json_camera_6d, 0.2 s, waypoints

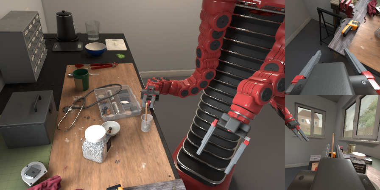R 21 38 808, -11 32 -94, -99 -13 7, 20. L 211 192 603, -49 87 5, -73 -44 53, 80. Camera 1489, 7 -81 -58
{"right": {"position": [0.021, 0.038, 0.808], "rotation": [0.096, -0.939, -0.330, -0.989, -0.127, 0.073], "gripper": 0.020}, "left": {"position": [0.211, 0.192, 0.603], "rotation": [-0.478, -0.227, -0.849, -0.727, -0.440, 0.527], "gripper": 0.080}}

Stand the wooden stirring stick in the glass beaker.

{"right": {"position": [0.022, 0.034, 0.819], "rotation": [0.098, -0.940, -0.327, -0.989, -0.129, 0.072], "gripper": 0.020}, "left": {"position": [0.211, 0.192, 0.603], "rotation": [-0.478, -0.227, -0.848, -0.727, -0.439, 0.527], "gripper": 0.080}}
